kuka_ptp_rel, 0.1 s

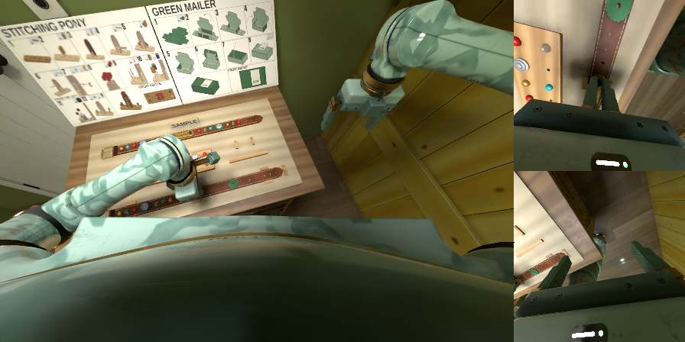R joints 87 55 -86 118 121 -110 98, 409 -240 1028, -1 0 -100, 0 -100 0, 110. L joints 22 42 -51 136 94 -137 45, 269 182 891, 0 0 -100, -96 -28 0, 9. Torso joints 385. Base. Camera 110 0 1398, 40 0 -92, 0 -100 0

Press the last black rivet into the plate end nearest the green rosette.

L: PTP_REL {A1 -0.67, A2 -0.20, A3 0.19, A4 -0.50, A5 -1.22, A6 0.72, A7 -1.10}
L: GRIP(0.4)
